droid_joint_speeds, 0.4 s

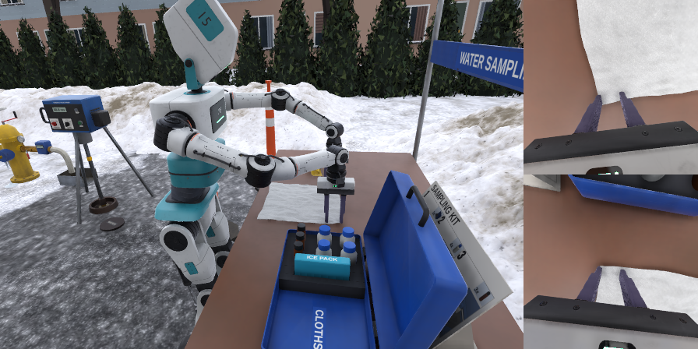R joints 70 13 -74 55 -112 87 -47, 583 -114 17, 1 0 -100, -100 6 -1, 42. L joints 91 16 -120 54 109 -67 -60, 595 176 18, 0 0 -100, -100 6 0, 42. Torso joints 391. Base. Camera 479 -1127 667, -15 90 -42, 99 14 -5

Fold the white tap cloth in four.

[-0.01, 0.00, 0.00, -0.01, 0.00, -0.01, 0.00, 0.67, -0.01, 0.00, 0.00, -0.01, 0.00, 0.01, 0.00, 0.67, 0.000, 0.000, 0.000, 0.000]
